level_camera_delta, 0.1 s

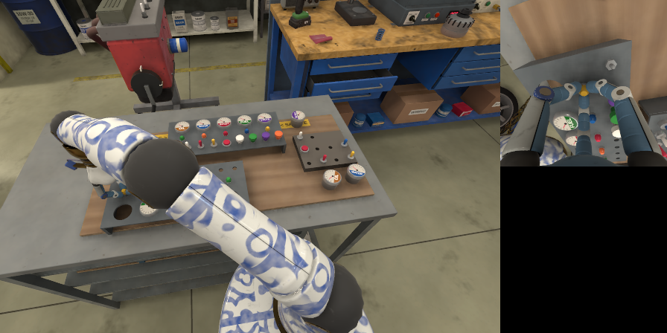R -376 601 364, 0 100 -1, 58 1 82, 10, tips 0 -12 145, 11 6 145, -11 7 145. Base. Camera 1543, 0 80 60, 100 0 0

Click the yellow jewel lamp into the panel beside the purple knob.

R501508500500500500525t500530478i464479465m536478464 B500500500
